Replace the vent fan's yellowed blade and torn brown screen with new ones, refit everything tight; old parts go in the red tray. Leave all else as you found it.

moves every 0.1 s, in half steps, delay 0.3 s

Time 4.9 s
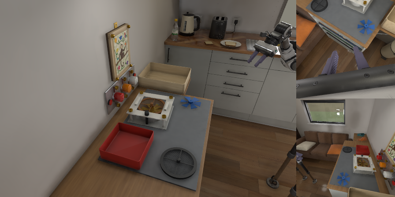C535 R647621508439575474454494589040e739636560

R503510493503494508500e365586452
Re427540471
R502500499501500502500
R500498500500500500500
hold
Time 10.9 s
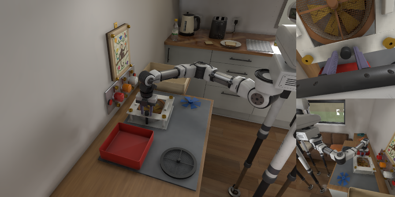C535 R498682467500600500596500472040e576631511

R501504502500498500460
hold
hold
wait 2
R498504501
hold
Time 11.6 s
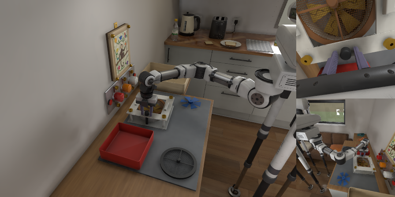C535 R498682467500600499596499472033e576632512

R498500501
R498496501
R498494501
R498492501
hold
R498490501
hold
hold
R498494501
R498500501
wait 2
R498500501500500497500
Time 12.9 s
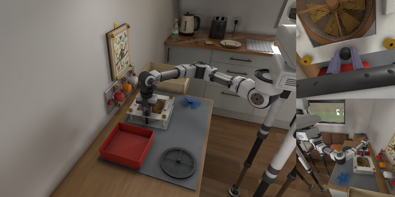C535 R498682467500600499596500472025e576632512

R498500501499500496500
R498498501498500494500
R498498501499500491500
R499498498499500491500
R499500498499500496500
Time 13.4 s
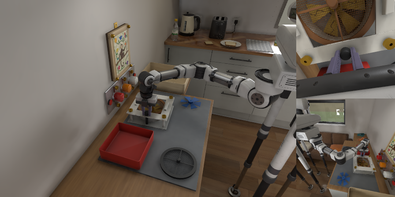C535 R498682467501600499596499472025e576632511

R500500500499500498500
hold
hold
R498488501
R499476498501504502500
R509458491502516503500
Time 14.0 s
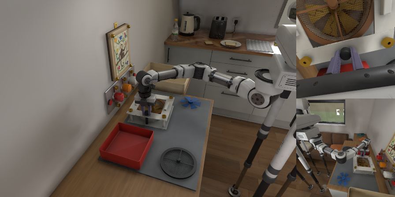C535 R498681467507600498596493472025e574631510

R525448480502532503500e510450507
R553460454503548500500e521452515
R582482429503558500500
R597500415503562500500
R599508414501564502500
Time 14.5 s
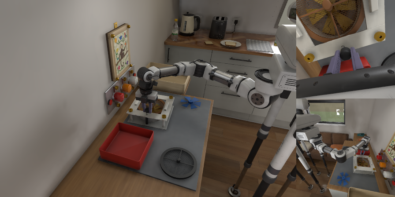C535 R500674465505600499592495461025e575626510

R595526417501564502500
R587548425501562502500
R562582446500562500500
R534606468500562500500
R514606485500552500500e496550501
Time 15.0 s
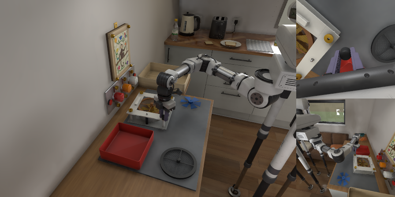C535 R523673445502600499558498419025e580621514

R504586495501540502500
R500556500501522504500
R498532501
R498514501
hold
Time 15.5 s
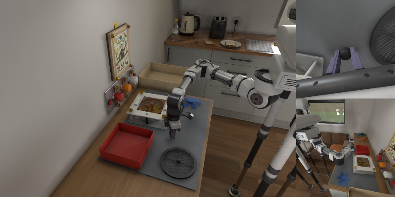C535 R532696437502600500514499401025e579630514

hold
R500500500
hold
hold
hold
R500500500500500500515
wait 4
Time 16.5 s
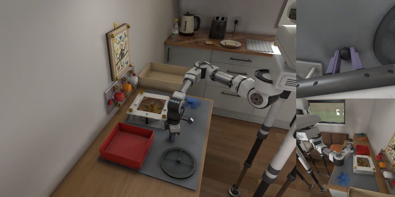C535 R532700437500600500511500401025e580632514

hold
R500492500500504500500
R500470500500512500500
R500444500500532500500
R500428500500568500500
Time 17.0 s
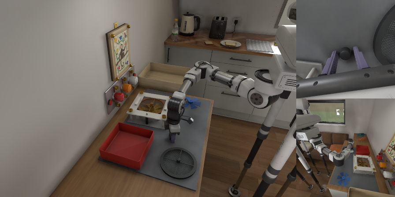C535 R532700437500600500510500401040e580632514

R500422503500598500500
R497424512500610500500
R490432527500612500500
R481448546500612500500e524468512
R476466562500612500500
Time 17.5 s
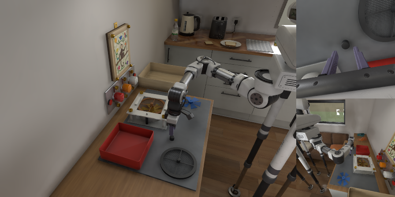C535 R532684438500600500457500410040e580625515

R471480570500610500500
R470490571500610500500
R473498566500612500500
R480500551500596500500e520490510
R490500527501554502500e509498506
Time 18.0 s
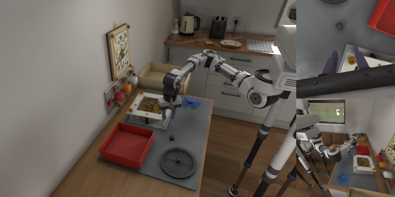C535 R526674452500600500401500487040e587616518

hold
hold
hold
R497516500
R497530500
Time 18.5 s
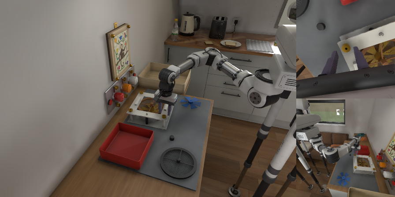C535 R522673460500600500409500540040e591613520

R497538500
R497534500
R497520500
hold
hold
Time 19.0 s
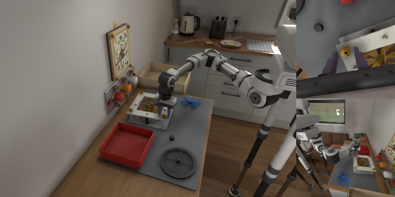C535 R522679460500600500408500540040e590616520

R500500500
R500500500500500500460
hold
hold
hold
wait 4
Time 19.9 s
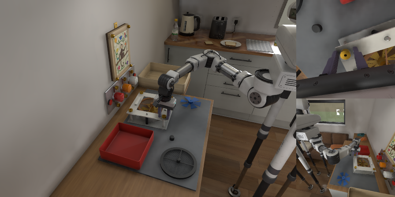C535 R521681460500600500408500540030e589617520

R498500501500492500500
R498500501500454500500
R498500501500410500500
R498500501499386498500
R498500501499382498500
R498500501502380499500
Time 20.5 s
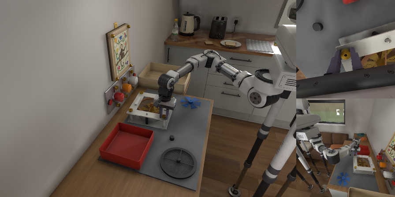C535 R522681460500600500404500528024e590617520

R497500502502380499500e494518499
R496500501502380499500
R496500501500382500500
R496500501500382500500
R496500501500380500500
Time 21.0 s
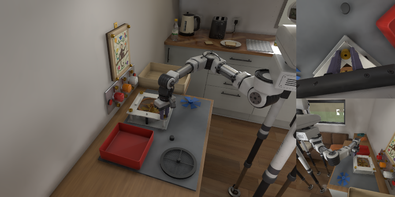C535 R522681460500600500427500432024e589621521

R496500501500380500500
R494500499500380500500
R494500499500380500500
R496500498500380500500
R496500498498380501500e501514502
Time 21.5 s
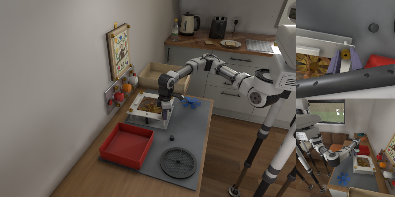C535 R522681460501600500523500403024e589623521

R496500498500380500500
R496500498500382500500
R498500497499382498500
R498500497499380498500
R498500497499380498500
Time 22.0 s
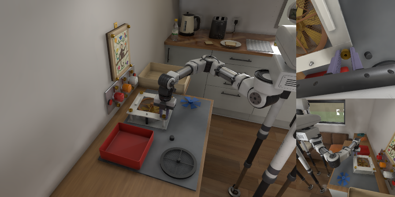C535 R522681461500600501596500472024e589625521

R498498497499380498500
R499498498500380497500
R499498498502380499500e497514500
R499498498502380499500
R499498498502380499500
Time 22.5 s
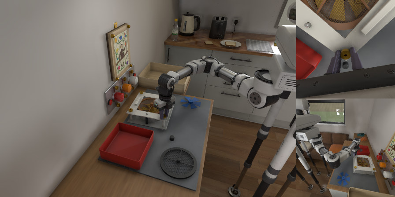C535 R522681461500600500572500570024e589627521

R499498498502390499500
R500498500502428499500
hold
hold
hold
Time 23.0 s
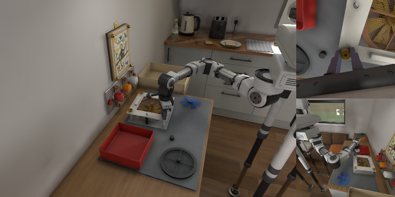C535 R522681460500600500476500597024e589629521

R500498500500500500510
R500498500500500500507
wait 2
R500500500
hold
R500502500500526500500
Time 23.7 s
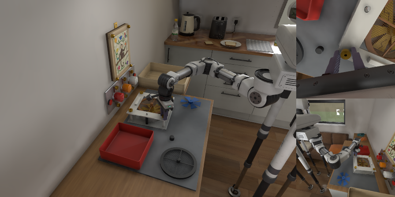C535 R521681460500600500463500593034e589629521

R500500500501570502500
R500500500501604502500
R500500500498616501500
R500500500498620501500e499498498
R500500500498620501500
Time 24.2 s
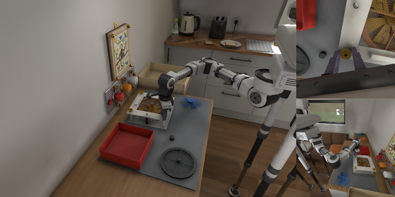C535 R521681460500600500495500600031e589628521

R500500500500618500500
R500498500500618500500
R500500500500618500500e501500502
R500500500498620501500
R500500500500620503500
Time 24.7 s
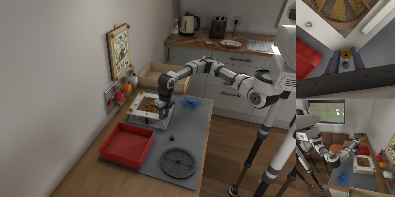C535 R521681460500600500585500553031e589627521

R500500500501618502500
R500500500500618500500
R500500500498618501500
R500500500498618501500
R502500499500618500500e499494498
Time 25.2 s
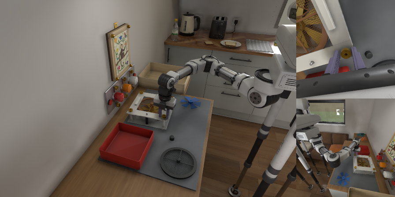C535 R521681460500600501588500452031e589625521

R500500500500620500500
R500500500501620502500
R500500500501618502500
R500500497498618501500e499496498
R500500500498618501500
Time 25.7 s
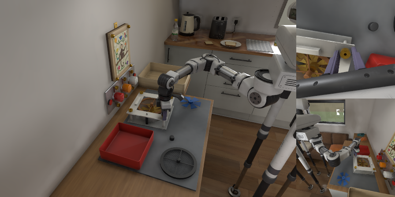C535 R521681460500600500500500400031e589623521

R500500503500620500500
R500500500500620500500
R499500498500618500500
R500500500500592500500e503492500
R500500500500548500500
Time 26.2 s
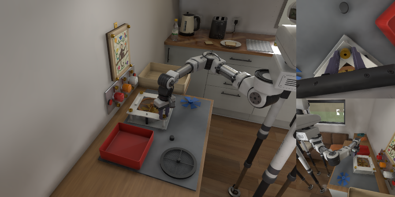C535 R521681460500600500413500451031e589620521

hold
hold
hold
R500500500501500502470
hold
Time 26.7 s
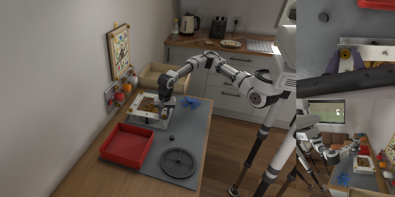C535 R521681460500600500400500502031e589618520

R500500500500500500500
hold
hold
R498500501
R498500501500474500500
R498500501500430500500
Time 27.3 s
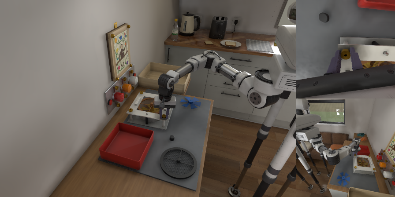C535 R522681460500600500400500502023e589618520

R498498501500396500500
R498498501500382500500
R498498501500380500500
R497498500500380500500
R497498500500380500500e498516501
